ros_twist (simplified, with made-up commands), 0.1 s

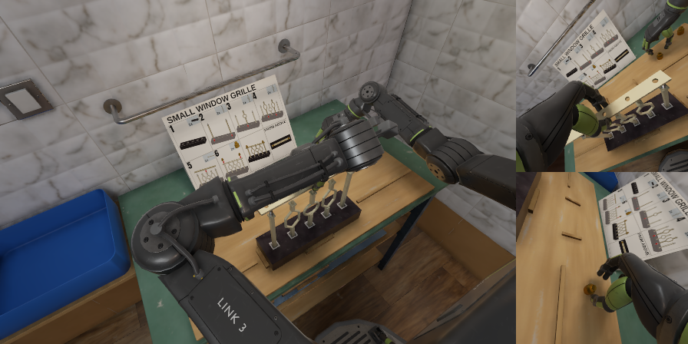R 633 -250 71, 1 1 -100, 49 87 1, 40, tips 15 19 124, 24 74 126, 6 74 125, -10 40 66, -21 39 59. L 428 9 258, 0 3 -100, -100 0 0, 19, tips 16 -29 124, 23 -63 126, 6 -63 125, -10 -43 56, -22 -41 51. Base. Camera 132 265 731, 61 -27 -74, -49 -87 -10

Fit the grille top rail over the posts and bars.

right_twist: {linear: {x: 0.000, y: 0.000, z: 0.000}, angular: {x: 0.00, y: 0.00, z: 0.00}}
right_gripper: {position: 0.040}
right_thumb: {thumb_x: 0.000, thumb_y: 0.000, thumb_z: 0.000}
right_index: {index_x: 0.000, index_y: 0.000, index_z: 0.000}
right_middle: {middle_x: 0.000, middle_y: 0.000, middle_z: 0.000}
right_ring: {ring_x: 0.000, ring_y: 0.000, ring_z: 0.000}
right_little: {little_x: 0.000, little_y: 0.000, little_z: 0.000}
left_twist: {linear: {x: -0.010, y: -0.017, z: -0.017}, angular: {x: 0.01, y: 0.00, z: 0.03}}
left_gripper: {position: 0.005}
left_thumb: {thumb_x: 0.000, thumb_y: 0.000, thumb_z: 0.000}
left_index: {index_x: 0.000, index_y: 0.000, index_z: 0.000}
left_middle: {middle_x: 0.000, middle_y: 0.000, middle_z: 0.000}
left_ring: {ring_x: 0.000, ring_y: 0.000, ring_z: 0.000}
left_little: {little_x: 0.000, little_y: 0.000, little_z: 0.000}
cmd_vel: {linear: {x: 0.000, y: 0.000}, angular: {z: 0.00}}
